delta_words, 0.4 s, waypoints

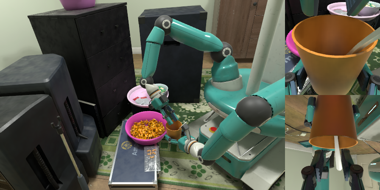R 95 592 702, 49 66 -57, 73 5 68, 29. L 99 687 701, -46 25 85, 88 0 48, 70. Camera 955, -5 53 85, 100 9 0

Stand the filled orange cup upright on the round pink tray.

R left 16 up 12 near 11 tipaway 5 cw 8 tipleft 2 open 40 L right 0 close 3
